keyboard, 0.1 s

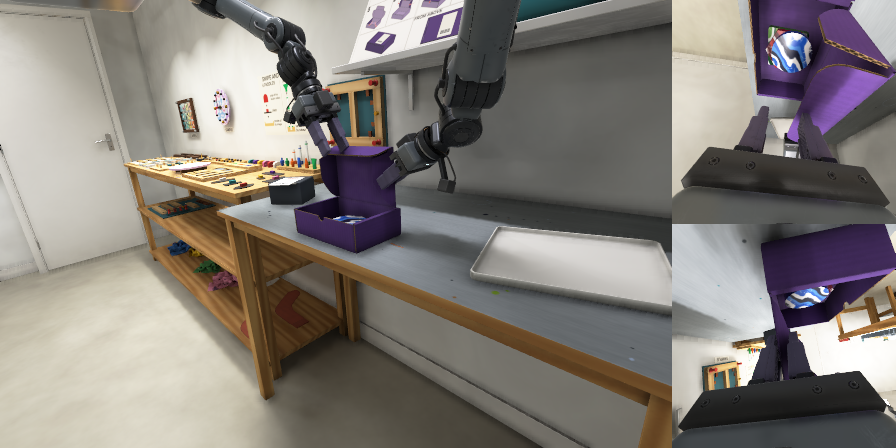R 100 159 764, -56 57 60, -74 -1 -68, 16. L -11 77 792, 34 87 -36, 77 -4 63, 42. Base. Camera 1083, -3 31 95, 100 9 0

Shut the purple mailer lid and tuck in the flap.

R> z26 L> d8 r5 w9 j1
